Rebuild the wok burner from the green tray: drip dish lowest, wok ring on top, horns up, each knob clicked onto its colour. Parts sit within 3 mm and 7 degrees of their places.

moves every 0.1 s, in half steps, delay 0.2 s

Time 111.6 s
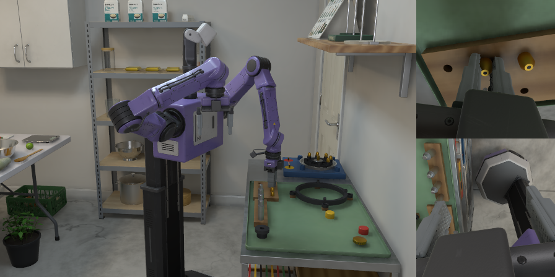C514 R511589607500600500400500491094e437569587 L576670688501600500455500411015e562541726

L502466503
L514462512500498500500
L528460527500496500500
L552460546500492500500
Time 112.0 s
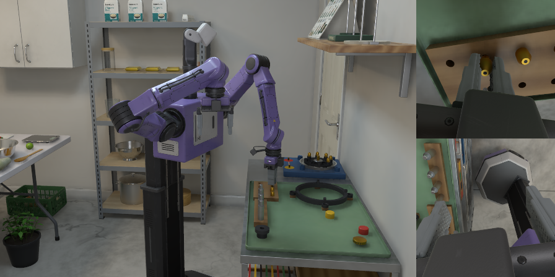C514 R511589607500600500400500491094e437569587 L576666688501600500455500411015e561539729

L572462562500490500500e523488579
L585466572500488500500e527494584
L590468576500486500500
L591472578500486500500
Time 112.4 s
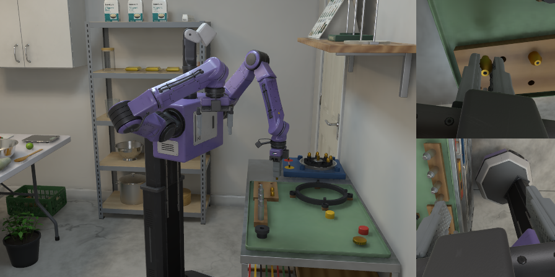C514 R511589607500600500400500491094e437569587 L584659695501600500458500409015e562535739

L591474578502486499500
L591478578502484499500
L592482579502484499500
L594488578502484499500
